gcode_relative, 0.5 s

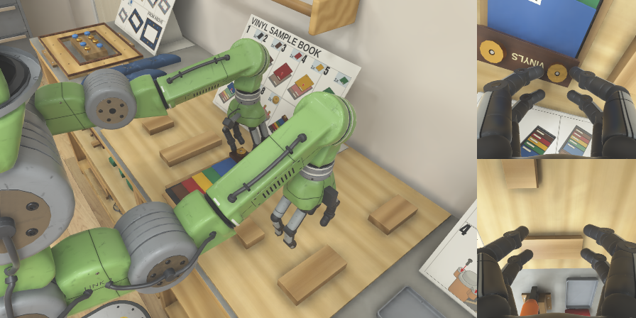R 493 -231 884, 0 0 -100, 100 2 0, 71, tips 18 -43 147, 18 43 147, -18 43 146, -18 -43 146. L 580 70 838, 0 0 -100, -31 95 0, 32, tips 18 24 147, 18 -24 147, -18 -24 147, -18 24 146. Base. Camera 120 -510 1447, 45 60 -66, 81 -59 2

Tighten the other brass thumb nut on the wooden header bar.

T1 G91 G1 X0.0 Y0.0 Z0.0 A0.0 B0.0 C0.0 S70.8
T2 G91 G1 X-14.8 Y10.6 Z0.1 A0.1 B-0.1 C63.4 S32.0
